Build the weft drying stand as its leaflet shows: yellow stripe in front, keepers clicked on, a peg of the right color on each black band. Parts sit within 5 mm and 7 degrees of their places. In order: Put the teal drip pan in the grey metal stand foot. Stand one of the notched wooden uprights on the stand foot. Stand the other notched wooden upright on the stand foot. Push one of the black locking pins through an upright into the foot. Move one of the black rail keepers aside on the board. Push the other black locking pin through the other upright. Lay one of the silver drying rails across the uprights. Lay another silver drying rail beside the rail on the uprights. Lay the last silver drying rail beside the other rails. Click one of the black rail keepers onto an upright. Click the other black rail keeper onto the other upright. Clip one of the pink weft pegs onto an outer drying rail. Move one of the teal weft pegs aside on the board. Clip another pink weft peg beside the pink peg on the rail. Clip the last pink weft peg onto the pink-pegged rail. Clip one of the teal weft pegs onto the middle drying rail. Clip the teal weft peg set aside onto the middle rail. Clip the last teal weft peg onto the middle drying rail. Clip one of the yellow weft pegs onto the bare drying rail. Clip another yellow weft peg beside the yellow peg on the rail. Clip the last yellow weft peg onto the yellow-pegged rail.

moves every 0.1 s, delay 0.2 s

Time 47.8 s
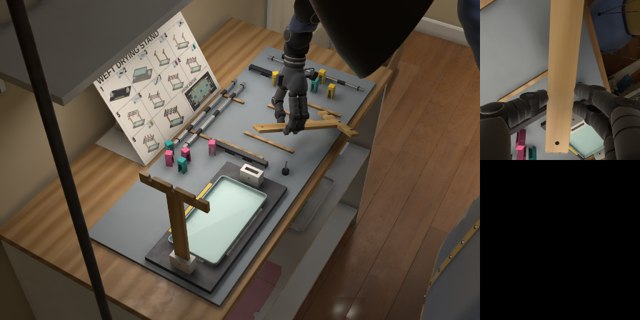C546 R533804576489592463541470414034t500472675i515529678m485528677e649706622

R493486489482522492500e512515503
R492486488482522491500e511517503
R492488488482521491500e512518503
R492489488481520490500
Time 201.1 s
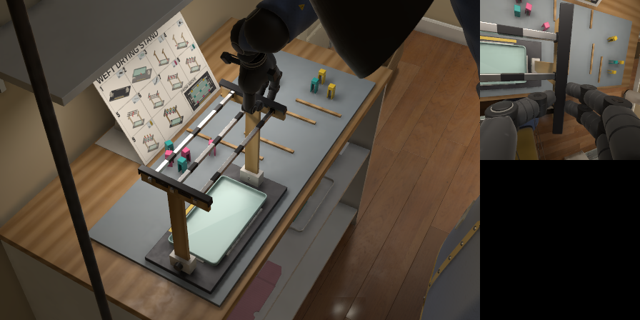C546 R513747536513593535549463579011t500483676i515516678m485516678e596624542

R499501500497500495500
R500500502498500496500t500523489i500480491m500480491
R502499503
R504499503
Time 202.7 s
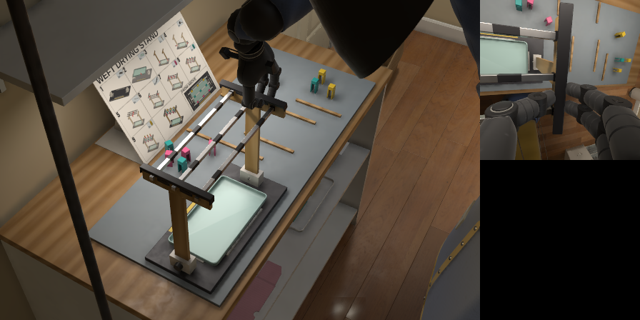C546 R513747539516595528548468581010t500483676i515516678m485516678e598627547

R501499500
hold
R502499500
hold
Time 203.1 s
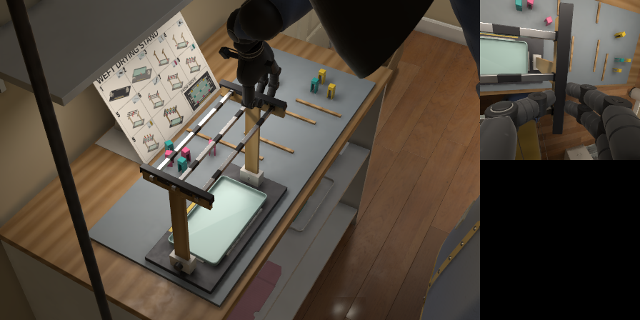C546 R513747539516595527548468582010t500483676i515516678m485516678e598626547

hold
hold
R502500499498500502500
R502501498495500503500
R503502498493500504500
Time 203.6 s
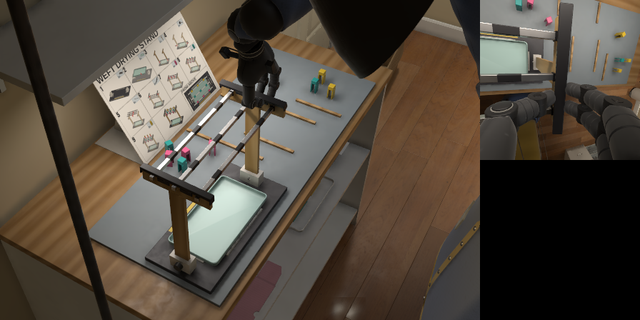C546 R513747539516595527548468582010t500483676i515516678m485516678e598626548

R502502498492500505500
R502502498491500505500
R502502499491500505500
R501502499492500504500
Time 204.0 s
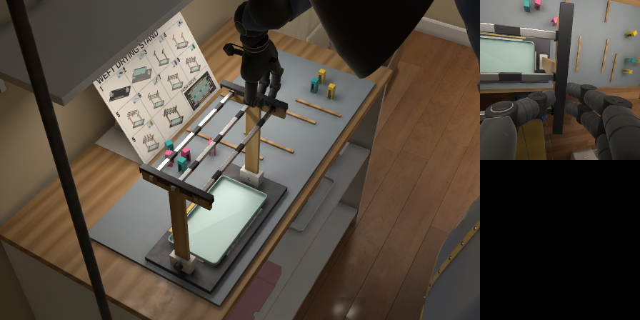C546 R514747539511598519550478584010t500483676i515516678m485516678e604629557

R501500499493500504500e515510522
R501500499496500503500
R502502499
R501503498
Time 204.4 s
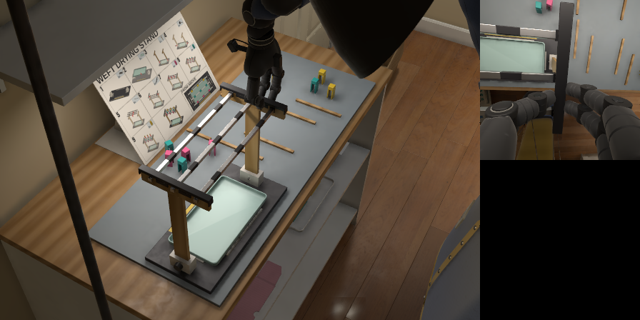C546 R514748539504600507551491586010t500483676i515516678m485516678e612633568

R500504498
R500505499
R500499499
hold
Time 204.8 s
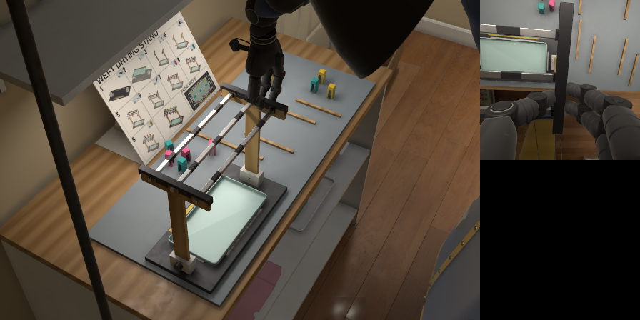C546 R514749539503600506551493586010t500483676i515516678m485516678e613634569

hold
hold
hold
hold
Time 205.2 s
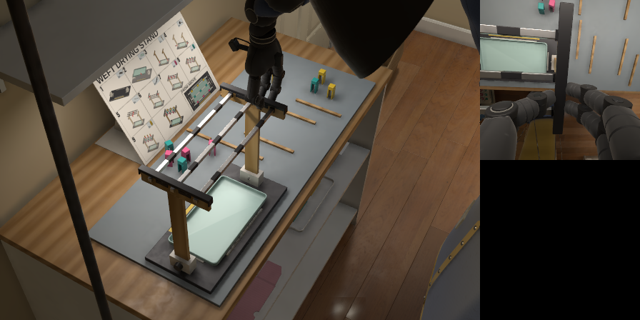C546 R514749539503600506551493586010t500483676i515516678m485516678e613634569

Rt500518492i500484493m500484493
Rt500507498i500494498m500494498
Rt500499500i500501500m500501500
Rt500498500i500502500m500502500
R501500499t500497500i500503500m500503500
R501500499500500500500t500496500i500503500m500503500
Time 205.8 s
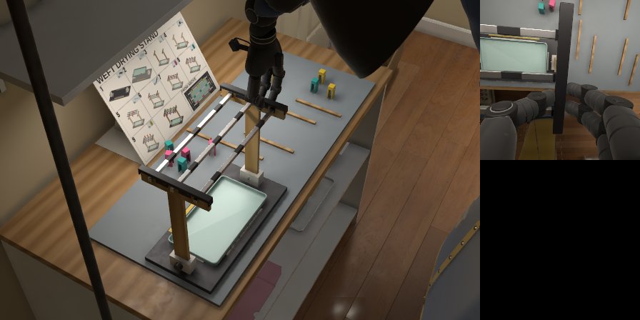C546 R514749539503600506551493586014t500481676i515518678m485518678e613634569

Rt500493500i500506500m500506500
Rt500495500
hold
hold
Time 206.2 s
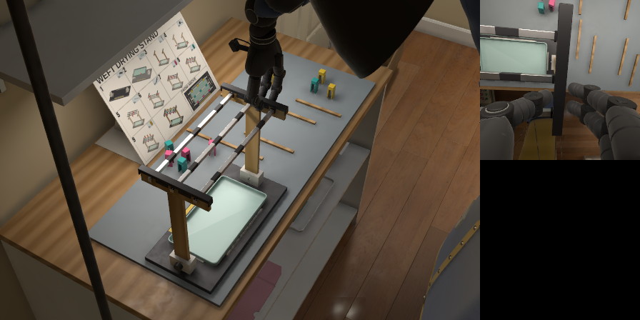C546 R514749539503600506551493586024t500476676i515522678m485522678e613634570

hold
hold
R500489499t500501500i500499500m500498500
R498480500500501501500t500504499i500497499m500496499
R491479505500506506500t500501500i500499500m500498500
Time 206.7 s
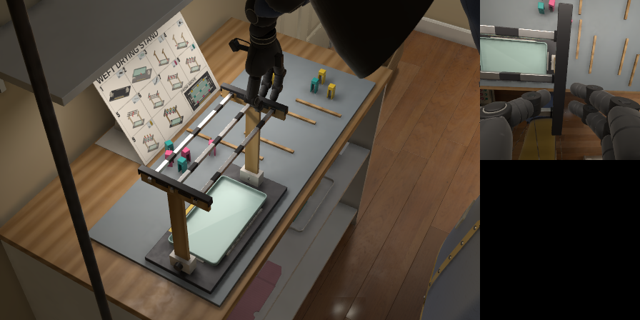C546 R514748539503600506551493586028t500474676i515524678m485524678e613634569

R482484514500511510500m500501500
R470489526499515512500e504522527
R461493533498517513500e497529531
R457500538497520513500
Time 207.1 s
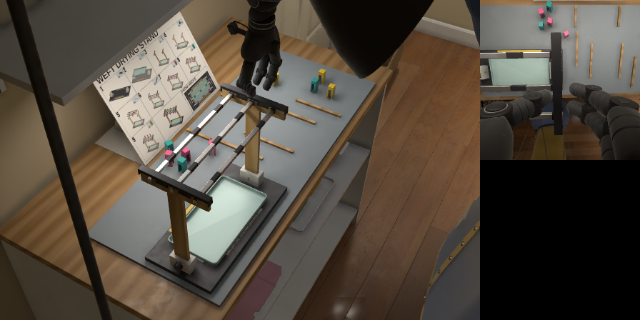C546 R508741544494600506560499580025t500476676i515523678m485523678e617634571

R458505538496522512500
R462514534494523510500
R467522529492524508500
R472533524490525505500e486535523
